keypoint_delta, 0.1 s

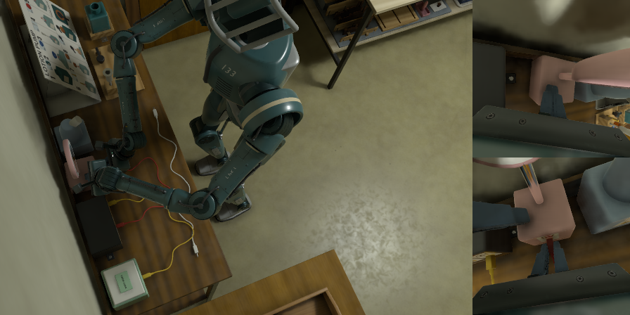R -282 1762 648, -55 82 -17, -30 -1 95, 11. L -322 1718 601, -48 82 31, -17 -43 89, 0. Base. Camera 1811, 9 92 37, 99 -10 0

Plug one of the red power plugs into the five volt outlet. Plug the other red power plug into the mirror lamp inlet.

R497500499494498510502498489 L498514501505502504508506495 B500500500
